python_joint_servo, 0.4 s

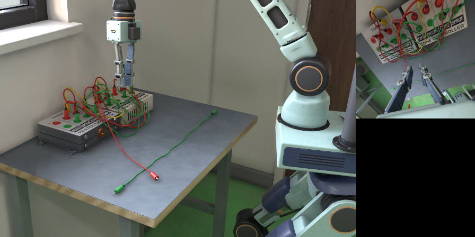R joints 11 33 6 77 5 73 21, 580 -23 185, -4 14 -99, -47 -88 -11, 21. Torso joints 289. Base. Camera 200 1249 640, 15 -90 -40, -98 -18 3
arm.servo_j([0.184, 0.573, 0.108, 1.344, 0.086, 1.281, 0.366])
arm.gripper.move(0.021)
torso.move(0.289)
base.move(0.000, 0.000, 0.000)

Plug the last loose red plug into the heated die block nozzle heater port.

arm.servo_j([0.158, 0.646, 0.151, 1.283, 0.219, 1.499, 0.495])
